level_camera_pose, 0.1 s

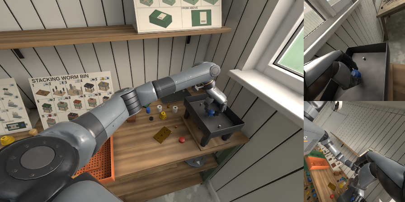R 332 174 83, -44 82 37, -63 -58 52, 24, tips 16 26 124, 25 67 124, 6 67 125, -13 40 66. L 302 457 428, 1 100 -2, -87 2 49, 21, tips 17 -26 123, 25 -63 124, 6 -63 124, -14 -43 57. Base. Head 30 42. Camera 615, 0 67 74, 100 0 0
R583544271456582537437442552024t500500500i500500500m500500500r500500500 L575614357501600498413502549021t500500500i500500500m500500500r500500500 B500500500 E500500

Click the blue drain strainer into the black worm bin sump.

Rt500499500i500501500 L575616358501600501413501549006t503471489i499516494m500514494
